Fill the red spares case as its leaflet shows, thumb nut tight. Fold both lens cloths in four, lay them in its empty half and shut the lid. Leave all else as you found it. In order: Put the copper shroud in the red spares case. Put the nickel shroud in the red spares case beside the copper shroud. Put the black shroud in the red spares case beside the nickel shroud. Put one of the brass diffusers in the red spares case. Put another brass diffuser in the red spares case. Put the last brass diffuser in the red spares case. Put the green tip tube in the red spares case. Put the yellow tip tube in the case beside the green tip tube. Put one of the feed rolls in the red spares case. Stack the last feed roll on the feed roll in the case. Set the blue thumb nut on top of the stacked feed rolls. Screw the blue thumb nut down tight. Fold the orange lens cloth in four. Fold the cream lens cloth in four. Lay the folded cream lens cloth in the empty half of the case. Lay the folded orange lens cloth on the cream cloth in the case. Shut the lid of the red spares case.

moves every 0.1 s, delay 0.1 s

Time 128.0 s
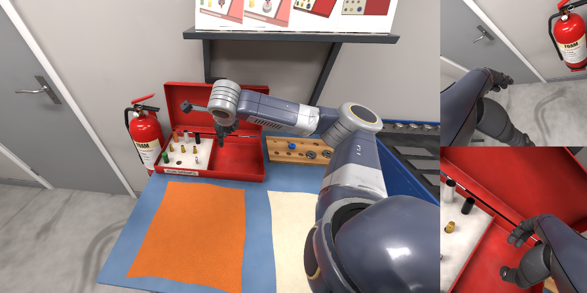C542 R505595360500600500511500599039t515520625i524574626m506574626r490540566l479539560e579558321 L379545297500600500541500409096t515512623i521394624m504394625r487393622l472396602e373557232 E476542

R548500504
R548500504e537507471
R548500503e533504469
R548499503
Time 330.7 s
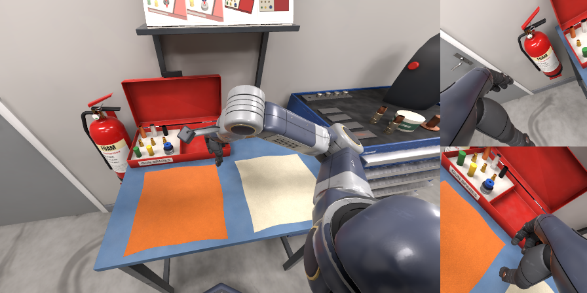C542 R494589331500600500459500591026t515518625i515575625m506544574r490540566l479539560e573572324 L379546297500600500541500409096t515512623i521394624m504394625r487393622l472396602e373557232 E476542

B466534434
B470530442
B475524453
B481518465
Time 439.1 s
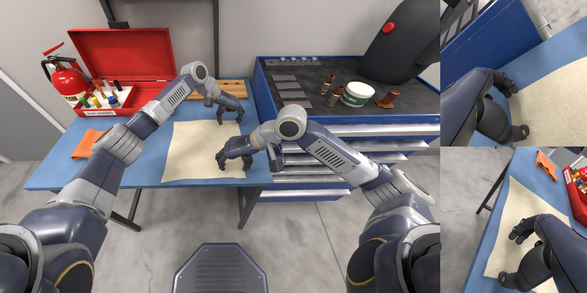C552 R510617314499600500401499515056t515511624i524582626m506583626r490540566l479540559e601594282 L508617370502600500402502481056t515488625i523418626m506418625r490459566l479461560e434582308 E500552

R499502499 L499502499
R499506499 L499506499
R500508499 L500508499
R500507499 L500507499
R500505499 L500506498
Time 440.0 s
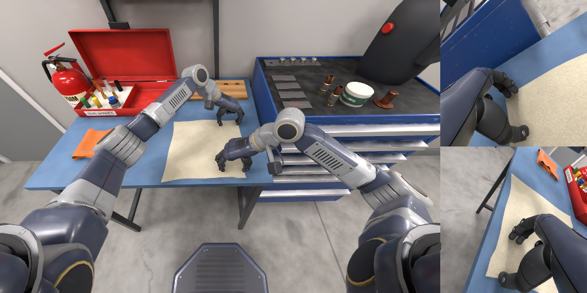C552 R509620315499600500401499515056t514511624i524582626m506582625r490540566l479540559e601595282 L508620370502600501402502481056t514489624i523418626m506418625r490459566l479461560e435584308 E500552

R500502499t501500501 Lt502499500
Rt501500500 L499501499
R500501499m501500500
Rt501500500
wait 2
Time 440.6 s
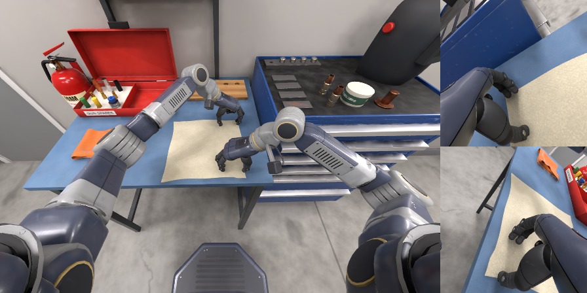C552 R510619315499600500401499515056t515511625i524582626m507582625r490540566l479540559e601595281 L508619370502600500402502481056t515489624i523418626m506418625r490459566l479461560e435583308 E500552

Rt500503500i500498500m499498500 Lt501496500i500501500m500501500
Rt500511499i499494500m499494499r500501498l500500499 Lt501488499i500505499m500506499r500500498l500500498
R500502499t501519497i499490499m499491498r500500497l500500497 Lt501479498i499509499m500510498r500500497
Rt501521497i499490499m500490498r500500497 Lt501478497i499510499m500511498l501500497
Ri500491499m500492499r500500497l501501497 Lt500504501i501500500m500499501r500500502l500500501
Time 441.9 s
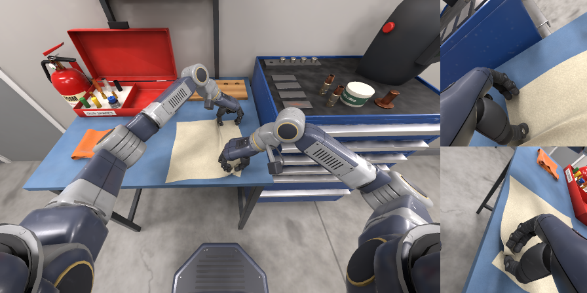C552 R510620315499600500401499515011t516537622i523562624m506563623r490541557l479541552e601595281 L508619370502600500402502481048t515486624i524422626m506422625r490460566l478461559e434584308 E500552

Rt499496502i500501501m500501501r499502500
Rr500501502l500499502 Lt500501501
Rt499497501r500500503 Lt501500501
Rr500499503l501499503
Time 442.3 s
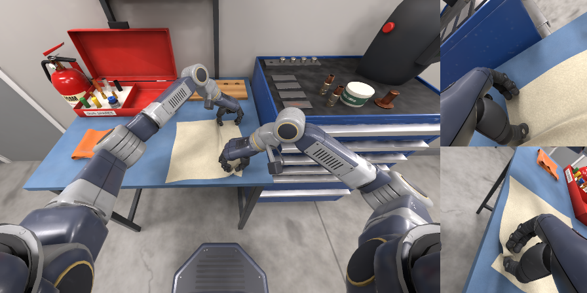C552 R509620315499600500401499515014t515534623i523563625m506563624r490542558l478541553e601595281 L508619370502600500402502481048t515486624i524423626m506422625r490460566l478461559e434584308 E500552

Rt500497501r500499503l501499503 Lt501499500
Rt500503500i500497500m500497500r500499503 Lt500495500i500506500m500505500
R500502500t501512496i499493498m500493498r500500501l500500501
Rt502522491i499488496m500488495r500501498l500501498 Lt500494500i500506500m500505500
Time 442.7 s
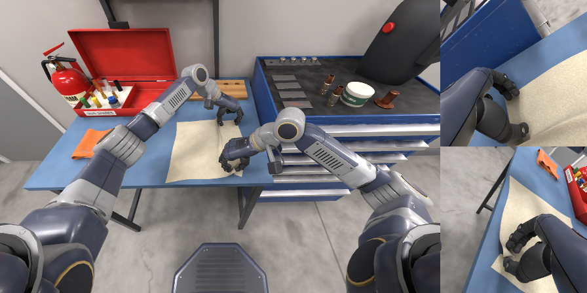C552 R510620315499600500401499515008t515537623i523560625m506560624r490541562l479540556e601595281 L508619370502600500402502481042t515484625i524427626m506426625r490460566l478461559e434583308 E500552

Rt503522491i498488496m499489496r500500497 Lt500495500i500506500m500505500
R500501499t502516493i499491497r500500497 Lt500494500i500506500m500505500
R500502499r500501497l500501498 Lt500494500i500506500m500505500
Rt502518492i499490497m500491496r500501497 Lt500494500i500506500m500505500
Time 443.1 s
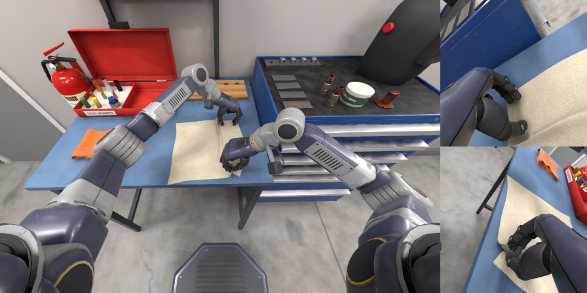C552 R510620315498600500401498515000t516542621i523557624m505557623r490541559l479541554e601595281 L508619370502600500402502481032t515480625i524433626m506431625r490460566l478461559e435583308 E500552

Rm500490495l500501498 Lt501493500i500506500m500505500
Ri498489496r499501498 Lt501493500i500506500m500505500
Rt502519492m500489495l500500499 Lt500492500i500507500m500505500
R500502498 Lt500493499i500507499m500505500
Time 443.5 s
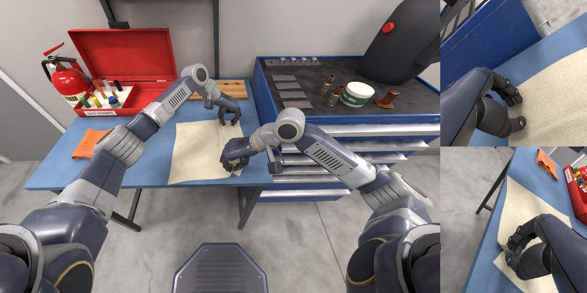C552 R510620315498600500401498515000t516542621i523556624m506557624r490543556l478542551e601595281 L508619370502600500402502481018t515473625i524442626m506438625r490460566l478461559e435583308 E500552

Lt500492499i500507499m500505500
Ri498488496m499488495 Lt500493500i500506500m500505500
Rt502519491 Lt500495500i500505500m500505500
R500501499t502520491 L500501499t500494500i499506499m500505500
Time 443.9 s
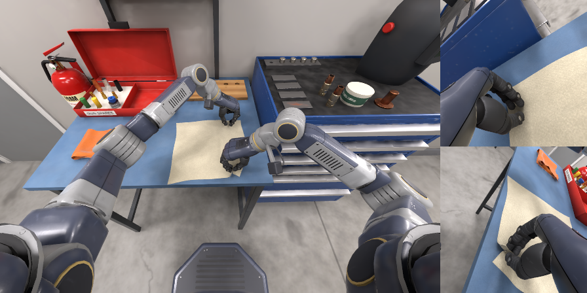C552 R510620315498600500401498515000t516542622i523556625m507557624r489543556l478542551e601595281 L508619370502600500402502481004t515466625i524449626m506444626r490460566l478461559e434584308 E500552

R500502499m499488494 Lt500493500m500505500
Rt502521490i498487495 Lt500493499m500505499
Lt500492499m500505500
Lt500492499m500505500
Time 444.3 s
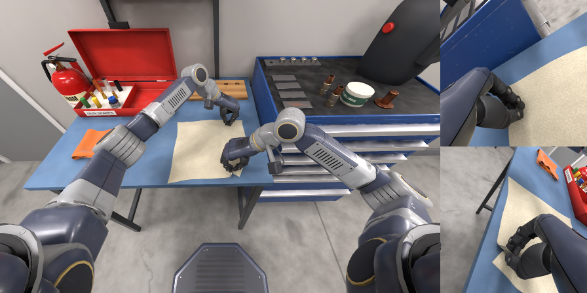C552 R509620315498600500401498515000t516542622i522556625m507556624r489543556l478542551e601595281 L508619370502600500402502481000t515461625i524452625m506450625r490460566l478461559e434584308 E500552

R500501499 Lt500492499m500503500
Lt500491498i499502499m500502498
R500502499t502522490 Lt501482493i497508497m499507496r500500498l500500499
Lt503473487i496513494m499512492r500500497l501500497
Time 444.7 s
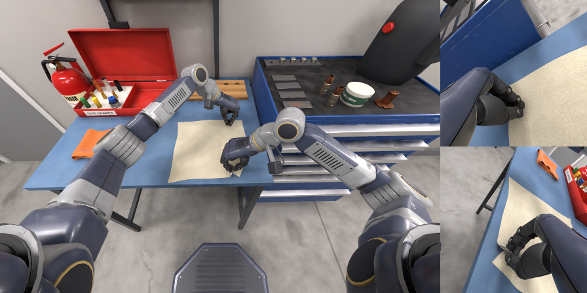C552 R510620315498600500401498515000t516542622i522556625m507556624r489543556l478542551e601595281 L508619370502600500402502481000t515459626i524451625m506451626r490460566l478461559e434583308 E500552

Rm498488494 Lt503469485i495515493m498514492
Lt503471486r500500497l501499497
Lt503476488i493511495r499500497
Li494513494l500500498
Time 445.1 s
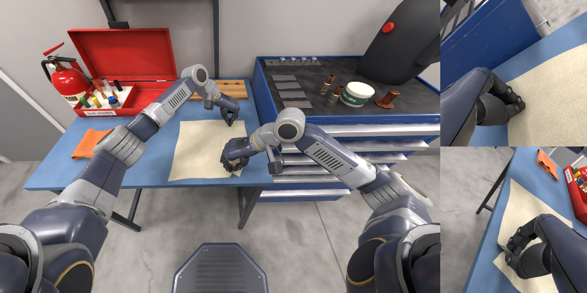C552 R509620315498600500401498515000t516542622i522556625m505556625r489543556l478542551e601595281 L508620370502600500402502481000t517452623i525453625m506455624r491460562l479460556e434584308 E500552

L500498499r500500497l500500498
L500495499i493512494l500500498
L500493499i494514494r500499497l500499498
L500492499l500499498
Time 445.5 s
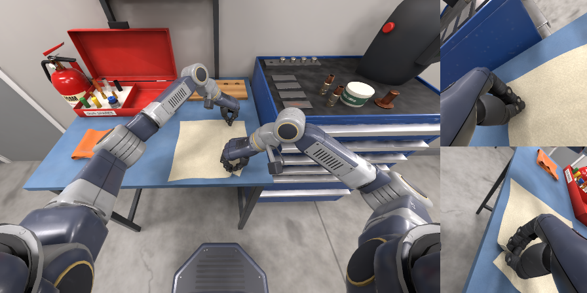C552 R509620315498600500401498515000t516542622i522556625m505556625r489543556l478542551e601595281 L508618370502600500402502481000t517452623i524452625m506455624r490460559l479460553e434583308 E500552

L500494499t501480490i495512495m498508495l500500499
L502496499500501500500t500498497i500499499m500493500r500500502l500500502
L504498500t499519501i501482500m501479503r500501504l501502506
L505499500500501501500t498529502i501477500m501471503r500501508l500501504
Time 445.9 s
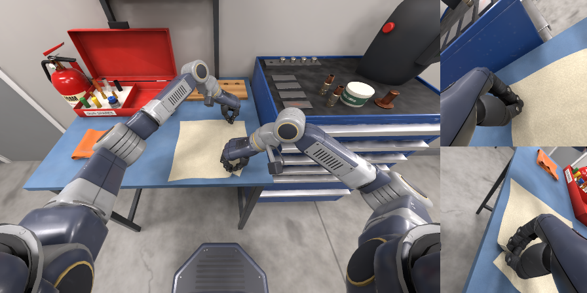C552 R509620315498600500401498515000t516542622i522556625m505556625r489543556l478542551e601595281 L509616370502600500402502482000t517453622i524445627m506452622r490459560l478460554e436582309 E500552

L504500500t498528503i501480499m500472503
L504499499500501500500t499518501i500487499m499485500r500499503l500500502
L504499500500501500500t500507499r500500501
L504499500500502500500r500500501
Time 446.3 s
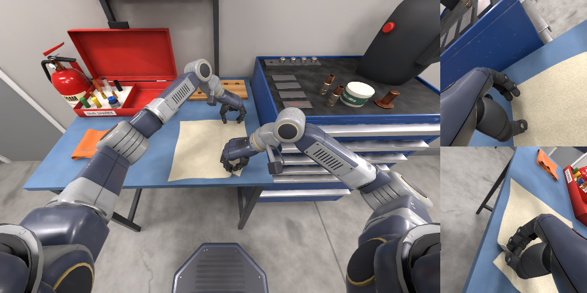C552 R509620315498600500401498515000t516542622i522556625m505556625r489543556l478542551e601595281 L511616370502600500401501483042t515482625i524424626m506424626r490460565l478461558e437581309 E500552

L504499500l500500502
L505499499500501500500t500501500
L505499499500501501500
L504499500
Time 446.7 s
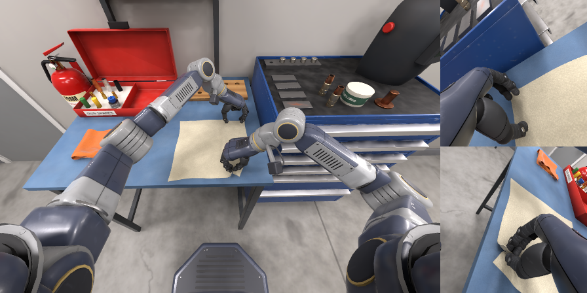C552 R509620315498600500401498515000t516542622i522556625m505556625r489543556l478542551e601595281 L513616370501600500401501485045t515484624i524423626m506423626r490460566l478461560e440580310 E500552

L504499500501501500500l501500500
L504499500501502500500
L504499500
L504499499500501500500
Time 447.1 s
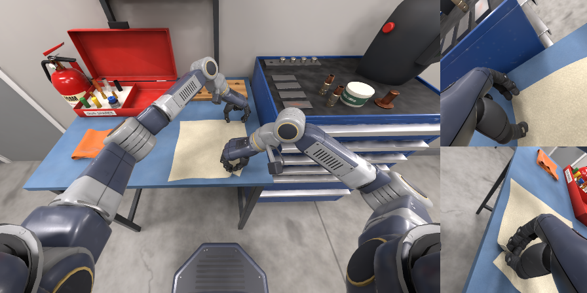C552 R509620315498600500401498515000t516542622i522556625m505556625r489543556l478542551e601595281 L515616371500600500401500487046t515484624i524423626m506423626r490460566l479461560e442579310 E500552

L503500499500501500500
L501501499
L500502499
L499503499
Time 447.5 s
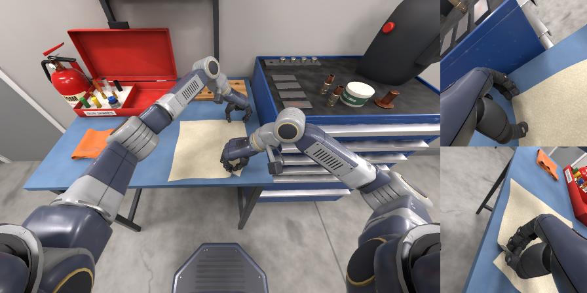C552 R509620315498600500401498515000t516542622i522556625m505556625r489543556l478542551e601595281 L516616371500600500401500488046t515484624i524423626m506423626r490460566l479461560e444578310 E500552

L499502499
hold
hold
L500501499
L500505499
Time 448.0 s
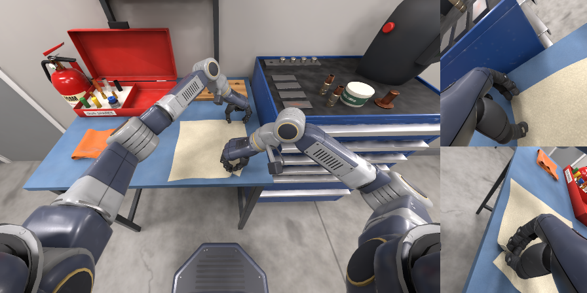C552 R509620315498600500401498515000t516542622i522556625m505556625r489543556l478542551e601595281 L516617371500600500401500488046t515484624i524423626m506423626r490460566l479461560e444579310 E500552

L499508499
L499509499
L499506499
Lm500499500
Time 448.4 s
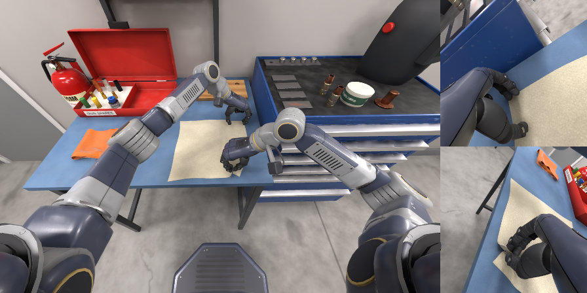C552 R509620315498600500401498515000t516542622i522556625m505556625r489543556l478542551e601595281 L516619371501600500401501488046t515484624i524423626m506424625r490460566l479461560e444580310 E500552

R500502500 L499505499
hold
L499504499m500499500
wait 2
Li499499499m500499500
L499505499
Lt501499501
L499504499i500500501
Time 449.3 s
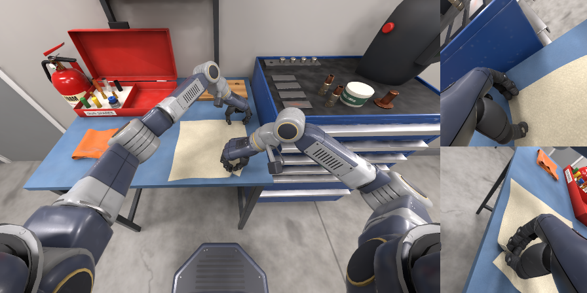C552 R509620315498600500401498515000t516542622i522556625m505556625r489543556l478542551e601595281 L516620371500600500401500488046t515484624i523423625m506423625r490460566l479461560e444580310 E500552

hold
hold
Li501500500
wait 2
Lt500494499i500505500m500505500
hold
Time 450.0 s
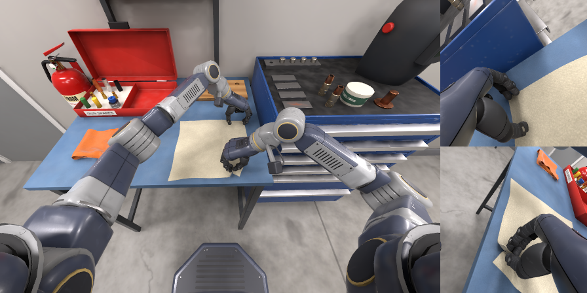C552 R509620315498600500401498515000t516542622i522556625m505556625r489543556l478542551e601595281 L516619371500600500401500488046t515484625i524423625m506422625r490460566l479461560e445580310 E500552

L499504499i500505500
Lt500496500i500505500m500505500
Lt500497500i500505500
Lt500497500i500506500m500505500
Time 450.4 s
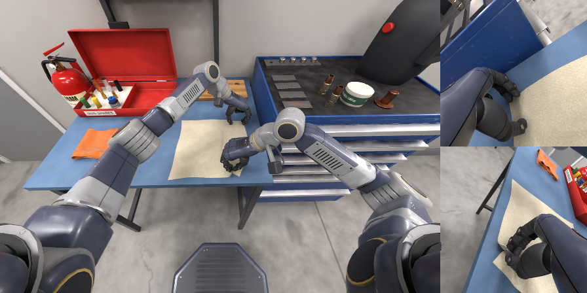C552 R509620315498600500401498515000t516542622i522556625m505556625r489543556l478542551e601595281 L516619371501600500401501488035t515478624i524428626m506429625r490460566l479461560e444580310 E500552

Lt500496500i500506500m500505500
Lt500496500i500506500
L499505499t500496500i500506500m500505500
Lt500495500i500506500m500505500
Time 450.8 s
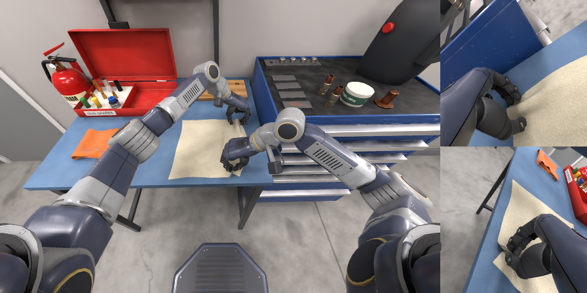C552 R509620315498600500401498515000t516542622i522556625m505556625r489543556l478542551e601595281 L516619371501600500401501488025t515476624i524435626m506435625r490460566l479461560e444580310 E500552

Li500506500m500505500
L498504499t500495500i500506500m500505500
Lt500495500i500506500m500505500
Lt500495500i499506500m500505500
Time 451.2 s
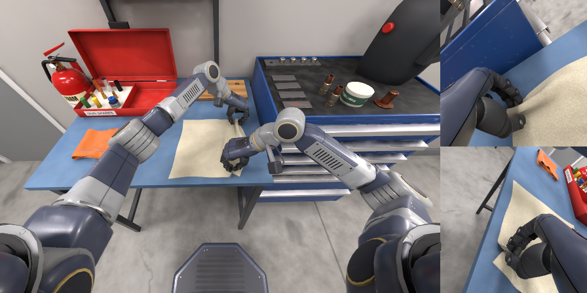C552 R509620315498600500401498515000t516542622i522556625m505556625r489543556l478542551e601595281 L516619371501600500401501488016t515472625i524441626m506441625r490460566l479461560e444580310 E500552

Lt500494500i499507500m500505500
Lt500494500i500507500m500505500
Lt500494500i500507499m500505500
Lt500497499i500506498m500505500
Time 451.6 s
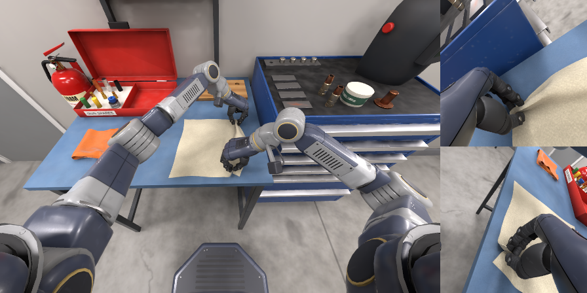C552 R509620315498600500401498515000t516542622i522556625m505556625r489543556l478542551e601595281 L516619371500600500401501488005t515468625i524448626m506447626r490460566l479461560e444580310 E500552

Lm500505500
Lt500495499i499501500m500501500
Rm500488494 Lt500490498i499502499m500501498r500500499l500500499
Lt501486496i498504498m500502497r500500497l500500497
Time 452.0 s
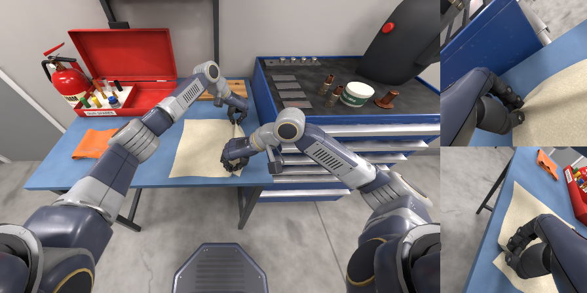C552 R509620315498600500401498515000t516542622i522556625m505556624r489543556l478542551e601595281 L516619371500600500401500488000t515466625i524452625m506450625r490460566l479461560e444580310 E500552

Lt501486496i498505498m499504497
Lt501486496r500500497l501500497
Lr500500497l501499498
Lr500500497l501499498
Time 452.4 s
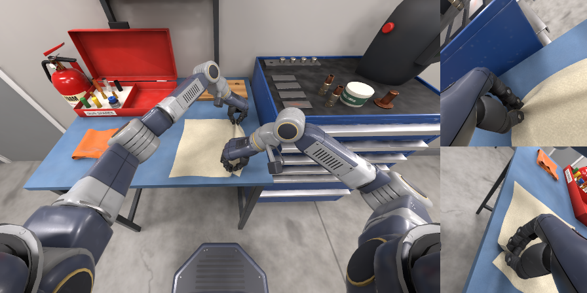C552 R509620315498600500401498515000t516542622i522556625m506556624r489543556l478542551e601595281 L516619371500600500401500488000t515465625i523453625m506450624r490460563l479461556e444580310 E500552

Lr500500497l500500498
Lr500500497l500500498
Ll500500498
Lr500499498l500499498
Ll500499498
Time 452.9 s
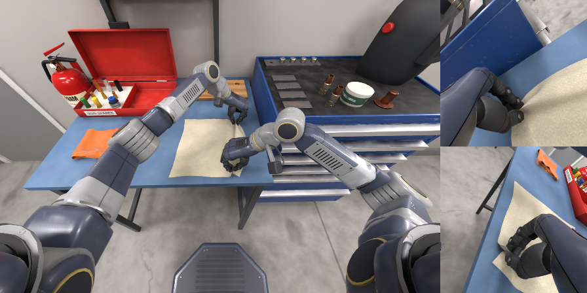C552 R509620315498600500401498515000t516542622i522556625m506556624r489543556l478542551e601595281 L516619371500600500401500488000t515465625i523453625m505450624r491460559l479460553e444580310 E500552

Lr499499498
Lr499499499l500499499
hold
Lr500498499
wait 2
R500499499 L500502500t502483495i499506498m500506498
R500496499 L500499500t503475490i497510495m500510495r500500501
